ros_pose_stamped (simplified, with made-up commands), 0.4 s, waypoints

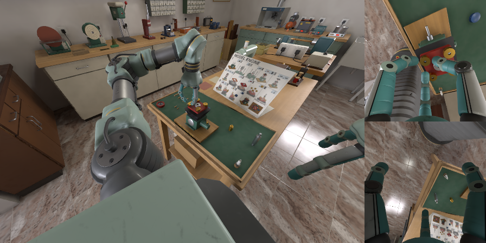R 383 -3 292, 0 0 -100, 0 100 0, 142, tips 0 -82 147, 71 41 147, -71 41 147. L 365 481 189, 1 0 -100, 95 32 1, 31, tips 0 24 147, 20 -12 147, -21 -12 146. Base. Head 59 45. Camera 67 72 539, 37 61 -70, 85 -52 0
right_pose: {position: {x: 0.3830, y: -0.0032, z: 0.2922}, orientation: {x: -0.001, y: -1.000, z: 0.000, w: 0.002}}
right_gripper: {position: 0.1421}
right_thumb: {thumb_x: 0.0000, thumb_y: -0.0818, thumb_z: 0.1467}
right_index: {index_x: 0.0707, index_y: 0.0408, index_z: 0.1467}
right_middle: {middle_x: -0.0707, middle_y: 0.0408, middle_z: 0.1467}
left_pose: {position: {x: 0.3653, y: 0.4814, z: 0.1892}, orientation: {x: 0.582, y: 0.813, z: 0.001, w: 0.002}}
left_gripper: {position: 0.0312}
left_thumb: {thumb_x: 0.0000, thumb_y: 0.0237, thumb_z: 0.1469}
left_index: {index_x: 0.0201, index_y: -0.0119, index_z: 0.1465}
left_middle: {middle_x: -0.0206, middle_y: -0.0117, middle_z: 0.1462}
base: {forward: 0.0000, left: 0.0000, turn_left: 0.000}
head: {pan: 1.022, tilt: 0.779}

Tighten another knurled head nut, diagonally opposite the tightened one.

right_pose: {position: {x: 0.3831, y: -0.0032, z: 0.2922}, orientation: {x: -0.001, y: -1.000, z: 0.000, w: 0.001}}
left_pose: {position: {x: 0.3664, y: 0.4818, z: 0.1706}, orientation: {x: 0.582, y: 0.813, z: 0.001, w: 0.002}}
left_gripper: {position: 0.0309}
left_index: {index_x: 0.0203, index_y: -0.0125, index_z: 0.1468}
left_middle: {middle_x: -0.0200, middle_y: -0.0111, middle_z: 0.1463}
base: {forward: -0.0001, left: 0.0000, turn_left: 0.000}
